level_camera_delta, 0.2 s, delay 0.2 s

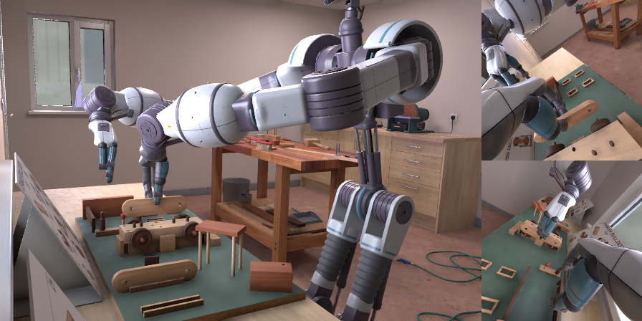R -402 257 1302, 2 100 -1, 30 -2 -95, 41, tips 22 16 153, 22 100 155, 9 54 93. L -233 295 1175, 1 100 1, 45 0 -89, 6, tips 22 -47 152, 33 -73 154, 9 -73 153. Base. Camera 437, 0 15 99, 100 -3 0

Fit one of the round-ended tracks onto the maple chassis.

R501501500500500500499t500500500m500500500 L499550503500500501494t503473488i498515494m499514493 B500500500
